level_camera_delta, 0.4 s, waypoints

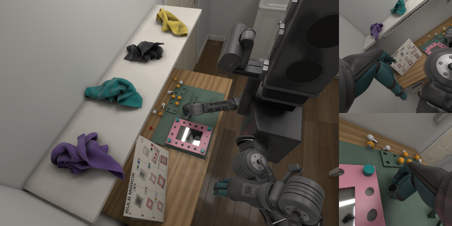R -2 1217 759, 0 100 1, -48 0 87, 28, tips 15 26 124, 24 69 125, 6 70 125, -10 40 66. L 140 675 120, 0 100 0, 93 0 -36, 96, tips 15 12 123, 21 -106 124, 4 -106 125, -13 -107 122. Base. Camera 1250, -9 84 54, 99 11 0

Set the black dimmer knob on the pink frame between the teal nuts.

R500503499499500500496t500503502i500495501m500495501r500500500 L500500500 B500499500
